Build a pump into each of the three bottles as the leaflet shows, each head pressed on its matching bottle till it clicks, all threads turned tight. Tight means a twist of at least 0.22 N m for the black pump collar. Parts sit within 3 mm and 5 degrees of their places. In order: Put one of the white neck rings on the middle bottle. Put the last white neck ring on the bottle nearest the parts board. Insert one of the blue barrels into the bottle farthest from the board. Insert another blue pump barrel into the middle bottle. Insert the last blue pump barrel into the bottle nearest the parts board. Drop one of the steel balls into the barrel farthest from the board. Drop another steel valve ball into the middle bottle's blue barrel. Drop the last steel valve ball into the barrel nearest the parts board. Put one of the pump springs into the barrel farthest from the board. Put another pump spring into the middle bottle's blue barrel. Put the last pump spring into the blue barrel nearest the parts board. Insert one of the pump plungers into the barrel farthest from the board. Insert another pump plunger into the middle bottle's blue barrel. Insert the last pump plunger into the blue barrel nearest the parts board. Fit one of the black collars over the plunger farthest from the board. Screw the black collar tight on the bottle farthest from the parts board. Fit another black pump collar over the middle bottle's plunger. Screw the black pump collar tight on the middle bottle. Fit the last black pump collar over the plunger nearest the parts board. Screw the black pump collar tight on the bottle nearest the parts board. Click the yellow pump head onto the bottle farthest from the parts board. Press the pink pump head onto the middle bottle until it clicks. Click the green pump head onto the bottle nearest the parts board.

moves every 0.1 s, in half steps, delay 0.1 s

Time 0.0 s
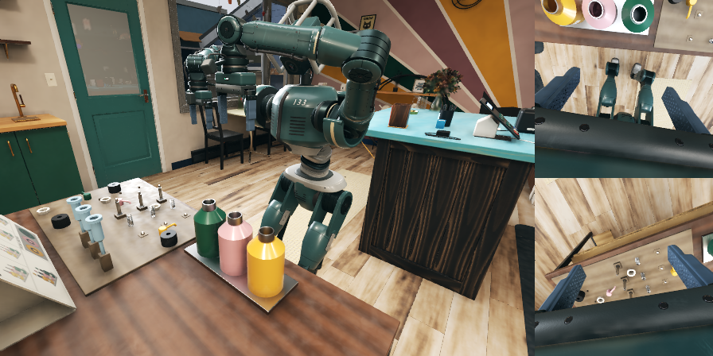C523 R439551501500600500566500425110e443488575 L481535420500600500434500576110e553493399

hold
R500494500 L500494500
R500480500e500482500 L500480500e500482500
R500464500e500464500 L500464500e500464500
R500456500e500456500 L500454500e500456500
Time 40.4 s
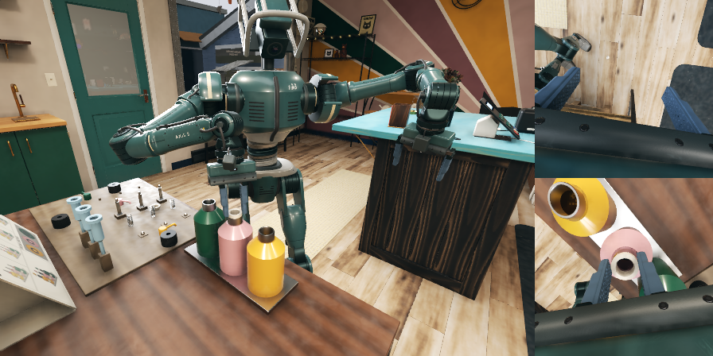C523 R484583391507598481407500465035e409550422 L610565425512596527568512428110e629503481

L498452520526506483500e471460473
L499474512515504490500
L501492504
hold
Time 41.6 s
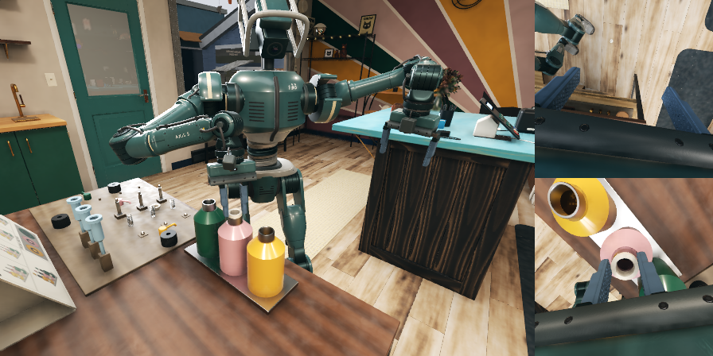C523 R484583391507598481407500464035e409550422 L598558427500600510569507428110e630499488

L462500493466494523500
L462498493466494523500
L464498494469496522500
L478498496480498513500
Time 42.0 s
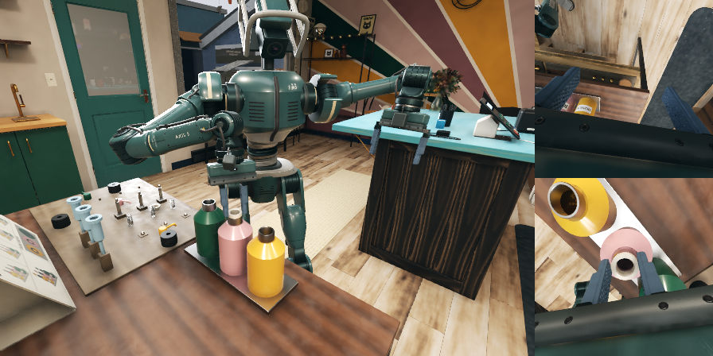C523 R484583391507598481407500464035e409550422 L590557425483597484571501430110e634506499

L492500498
hold
hold
hold
hold
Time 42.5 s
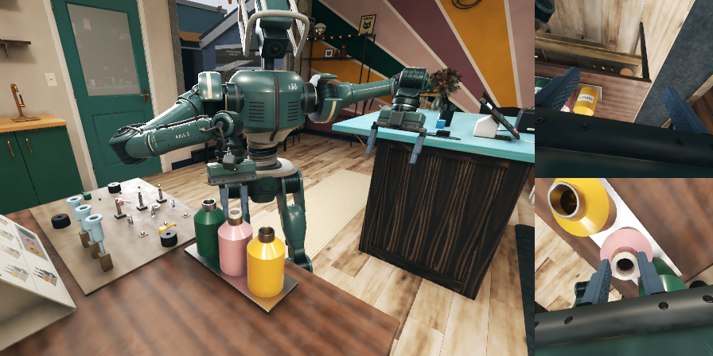C523 R484583391507598481407500465035e409550422 L588557425480596479572500430110e636509503

R500502500500500500515
hold
hold
hold
R500484500 L494494500501510498500
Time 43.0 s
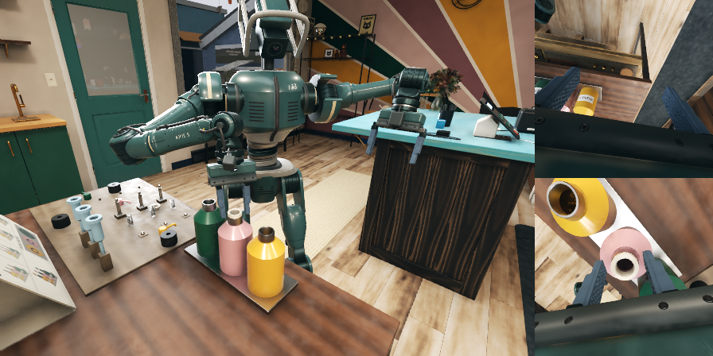C523 R484584391507598481407500464050e409550422 L588557425480596479572500430110e636509503

R501456498500502500500 L482486497499526496500
R501442498502514501500e508458481 L473480494500540492500e490472470
R500450500507532498500e504446480 L470476495500544492500e487468465
R495462503509546498500e500446485 L470476495500544492500e487472467
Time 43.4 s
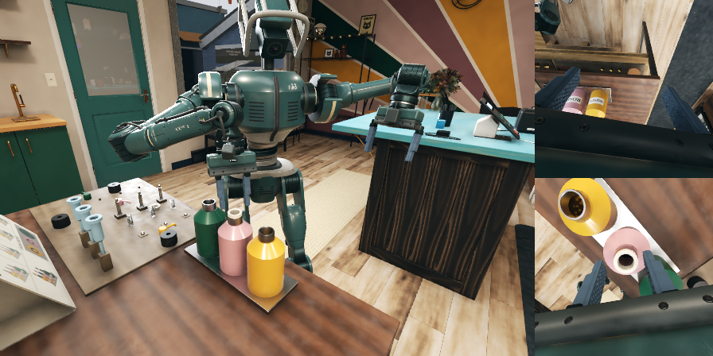C523 R484576391506598481405500469050e410545420 L585555424480596482558497419110e634506499

R490468505507550498500e498456491 L470476495500544492500
R483472509507550498500e492460498 L470476495498544491500
R475482514509548496500e479466506 L472478496498544491500
R471488514509548496500e478478510 L473476494500544492500
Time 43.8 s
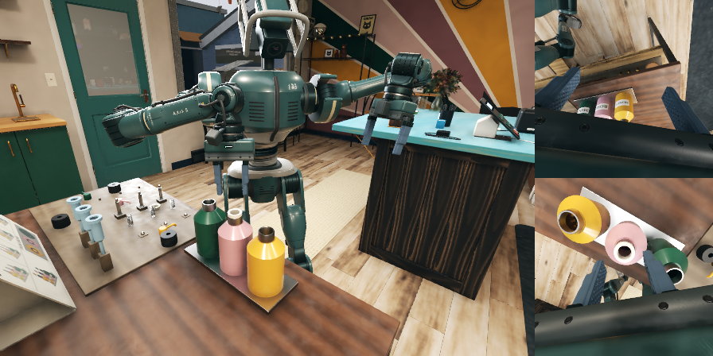C523 R482569392502599485400502504050e409535418 L579549424481598489528494404110e631500492

R468492516509550498500e478490512 L473476494501544490500
R468494518509550498500e477490514 L470476495501544490500
R466494517509550498500e470480518 L470478495500544492500
R466494515509550498500e474480517 L473478494500544492500
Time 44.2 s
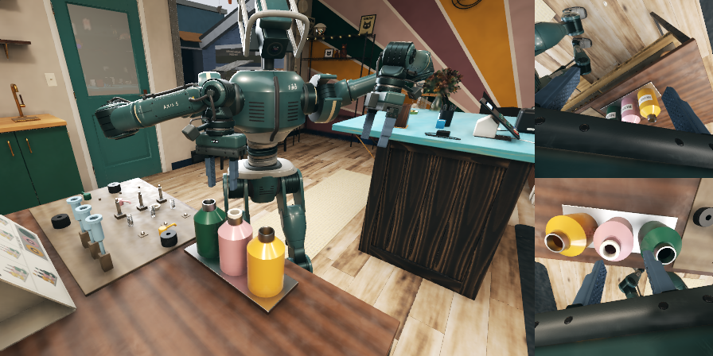C523 R475567395500600491408503540050e404532420 L573544423485599494495494400110e627495485

R468494516507548498500 L473478494500544492500
R470494516507548498500 L473476494498544491500
R470494516509546498500 L473476494498542491500
R478496512506536500500 L473476494500542492500
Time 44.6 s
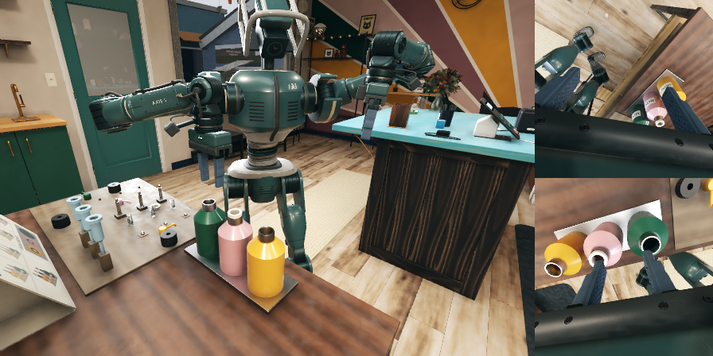C523 R468566399500600497429502571050e398529425 L567539421491600498462495408110e622491478

R488498505 L473476494501544490500
R498500499502504501500 L474478495500544492500
R500500500 L475478493500540492500e473482478
L481484494500530494500e477484485
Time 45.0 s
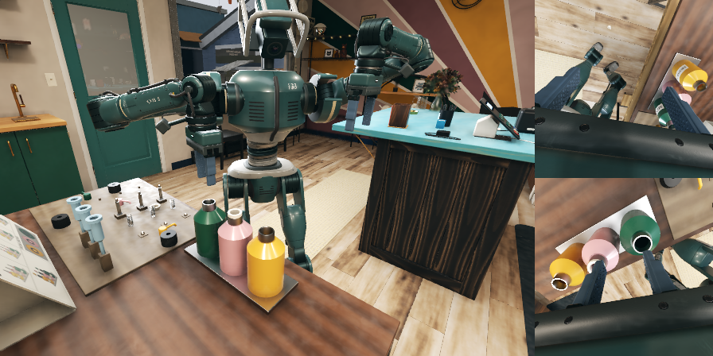C523 R465565400500600500442500581050e396529427 L561534420497600500434498425110e617488472

hold
hold
L502500501500500500500
hold
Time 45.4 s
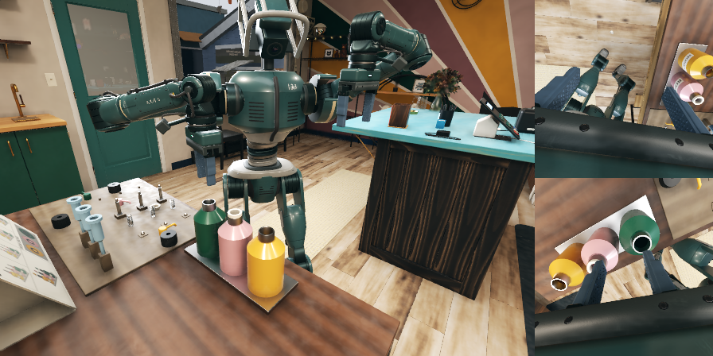C523 R465565401499600500442500581050e396529427 L558532420500600500424500435110e614486470

B500501500
B498504501
B496509503
B494514504
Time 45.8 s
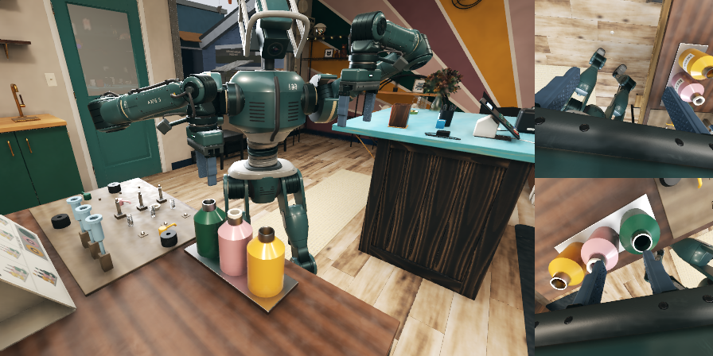C523 R466565401500600500441500581050e397529427 L559532420500600500424500435110e614486470

B493519505
B491523506
B490527508
B488530509
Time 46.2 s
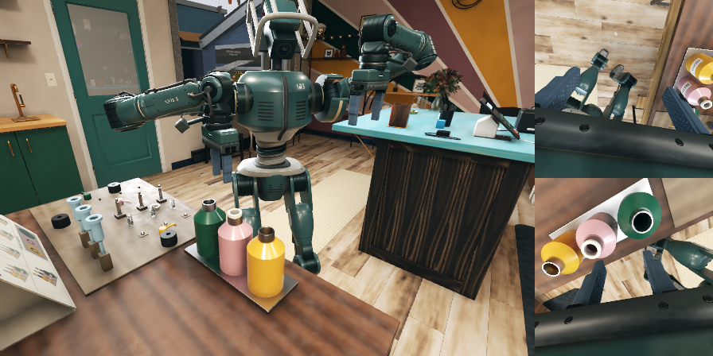C523 R476565406500600500440500580050e405529430 L568532427500600500426500433110e622486477

B487533509
B486534509
B486536510
B486537510
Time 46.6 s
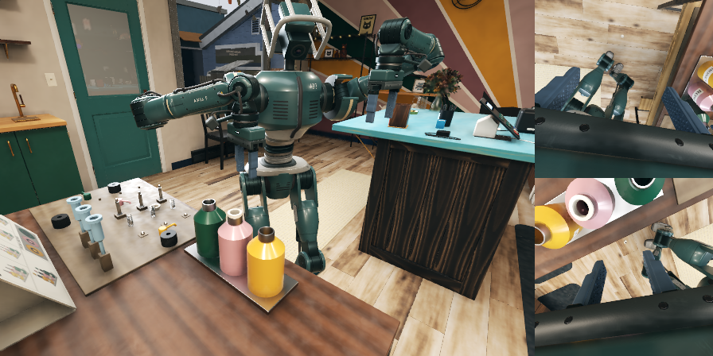C523 R491565414499600500438500578050e419529436 L583532438500600500427500431110e635486488

B485537510
B485537510
B486536510
B487534510
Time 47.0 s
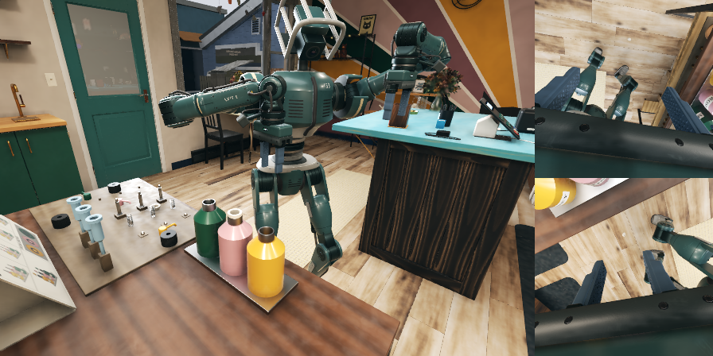C523 R508565424499600500435500576050e436529444 L600532450500600500430500429110e649486503

B487531509
B488529508
B490526507
B492522506
